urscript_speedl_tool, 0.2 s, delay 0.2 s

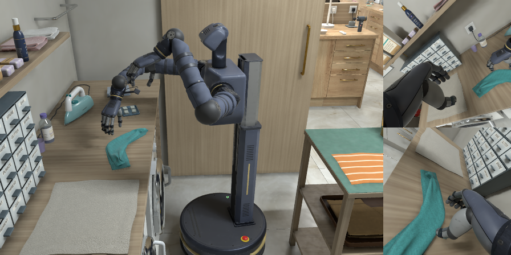R -372 790 1544, 0 100 -1, -32 -1 -95, 69, tips 15 5 124, 21 89 125, 4 89 125, -13 90 122, -27 89 109. L -205 491 1358, -18 98 -3, 97 18 16, 46, tips 15 -16 124, 21 -77 125, 4 -78 125, -12 -78 122, -27 -80 109. Base. Camera 1774, 0 45 89, 100 1 0

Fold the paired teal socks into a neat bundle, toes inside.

speedl(in_tool([0.023, -0.012, 0.113, 0.02, -0.01, 0.02]), a=5) # right
rq_move(70) # right
set_thumb([0.000, 0.000, 0.000]) # right
set_index([0.000, 0.000, 0.000]) # right
set_middle([0.000, 0.000, 0.000]) # right
set_ring([0.000, 0.000, 0.000]) # right
set_little([0.000, 0.000, 0.000]) # right
speedl(in_tool([0.000, 0.000, 0.000, 0.00, 0.00, 0.00]), a=5) # left
rq_move(132) # left
set_thumb([0.000, 0.000, 0.000]) # left
set_index([0.000, 0.000, 0.000]) # left
set_middle([0.000, 0.000, 0.000]) # left
set_ring([0.000, 0.000, 0.000]) # left
set_little([0.000, 0.000, 0.000]) # left
set_base([0.000, 0.000, 0.00])
